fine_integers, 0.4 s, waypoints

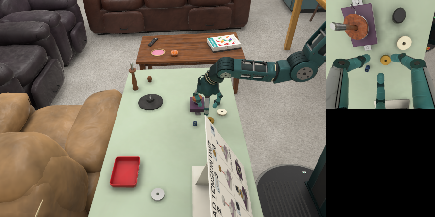R 551 -83 67, 1 -1 -100, -77 63 -1, 55, tips 0 -36 152, 31 18 153, -31 18 152. Base. Camera 672 824 844, 6 -76 -65, -100 -2 -7
55090,-8345,6744,-13438,28330,-184,5514,0,-3563,15191,3121,1802,15271,-3112,1797,15236,0,0,0

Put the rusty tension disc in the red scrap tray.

58271,-15161,13360,-11822,29014,-179,5850,0,-3763,15291,3320,1939,15253,-3258,1919,15221,-3,0,-4
